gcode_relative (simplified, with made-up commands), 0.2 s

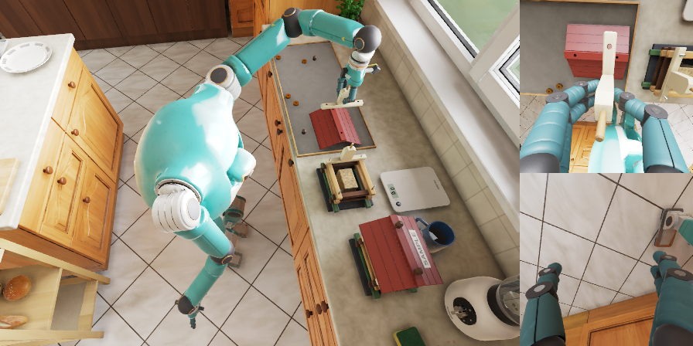R 2 -436 414, 0 0 -100, 0 100 0, 126, tips 0 -75 146, 12 74 147, -12 74 147. L 469 291 1140, -2 4 -100, 31 -95 -5, 12, tips 0 15 145, 12 -14 146, -12 -14 146. Base. Camera 307 -484 1866, -9 49 -86, 98 18 0

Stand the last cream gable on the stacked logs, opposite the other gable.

T2 G91 G1 X14.8 Y-52.3 Z8.4 A0.0 B0.0 C0.0 S0.4
